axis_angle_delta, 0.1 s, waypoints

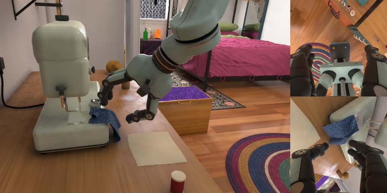R 263 -733 84, 0 -65 -76, 28 -73 63, 60, tips 0 -42 176, 15 40 178, -15 40 178. L 528 -6 372, 0 0 -100, 0 -100 0, 152, tips 0 92 177, 15 -91 178, -15 -91 178. Camera 690 -418 320, -81 -46 -36, -50 86 4

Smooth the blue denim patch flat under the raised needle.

right position: 0.1 -0.1 -0.6; rotation: -0.11 -0.37 -0.92 2.0; gripper: 6.0; thumb: 0.0 0.0 0.0; index: 0.0 0.0 0.0; middle: 0.0 0.0 0.0
left position: 0.0 0.0 0.0; rotation: -0.60 0.65 -0.47 0.1
